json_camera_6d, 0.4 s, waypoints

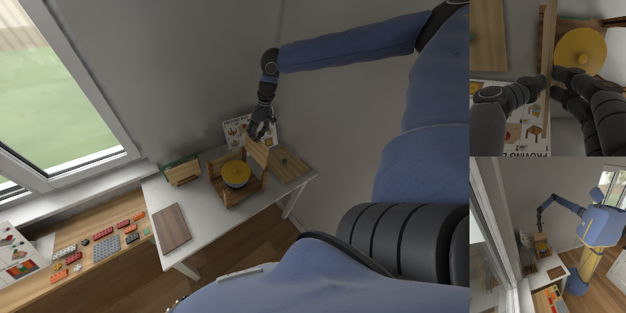R 118 -103 848, -7 71 70, -85 33 -41, 1, tips 0 -12 177, 15 12 178, -15 11 178. Base. Head -23 47. Camera 913, 0 -68 -74
{"arm": {"position": [0.118, -0.103, 0.848], "rotation": [0.520, 0.627, -0.580, -0.851, 0.326, -0.411], "gripper": 0.001, "thumb": [0.000, -0.012, 0.177], "index": [0.015, 0.012, 0.178], "middle": [-0.015, 0.011, 0.178]}, "base": [0.000, 0.000, 0.000], "head": [-0.406, 0.822]}

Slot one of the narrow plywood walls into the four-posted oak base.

{"arm": {"position": [0.119, -0.097, 0.856], "rotation": [0.520, 0.627, -0.580, -0.851, 0.326, -0.411], "gripper": 0.000, "thumb": [0.000, 0.002, 0.171], "index": [0.015, 0.001, 0.173], "middle": [-0.015, 0.000, 0.174]}, "base": [0.000, 0.000, 0.000], "head": [-0.403, 0.820]}
